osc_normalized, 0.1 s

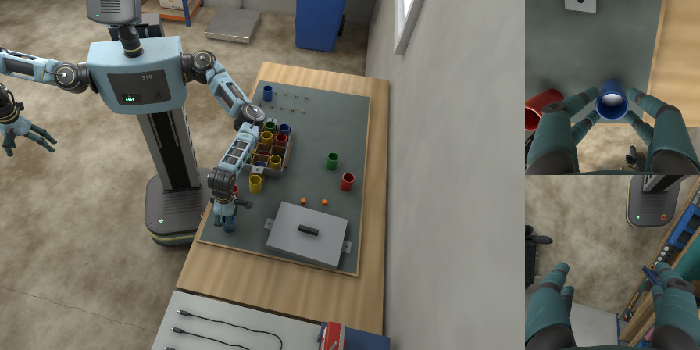R 297 -370 232, 0 0 -100, 0 100 0, 112, tips 19 -66 131, 19 66 131, -19 66 131, -19 -66 131. L 579 258 74, 0 0 -100, 93 -37 0, 35, tips 19 25 131, 19 -26 131, -19 -25 131, -19 25 131. Base. Camera 1207 276 1135, -60 10 -80, 15 99 1

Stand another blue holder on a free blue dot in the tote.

[0.000, 0.000, 0.000, 0.000, 0.000, 0.000, -1.00, 0.000, 0.000, 0.000, 0.000, 0.000, 0.000, 0.000, 0.000, 0.000, 0.000, 0.000, 0.000, 0.000, 0.000, 0.000, 0.000, 0.000, 0.000, 0.53, 0.000, -0.008, 0.000, 0.000, 0.008, 0.000, 0.000, 0.007, 0.000, 0.000, -0.008, 0.000, 0.000, 0.000, 0.000]
